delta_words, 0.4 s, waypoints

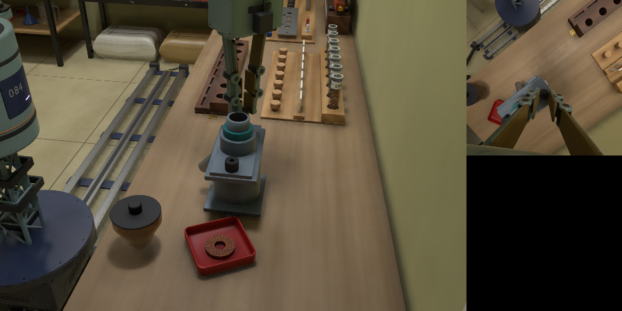R 26 456 844, 0 100 0, 81 0 59, 24. Camera 637, 1 57 82, 100 -1 0

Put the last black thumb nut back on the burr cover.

R away 1 ccw 35 close 24
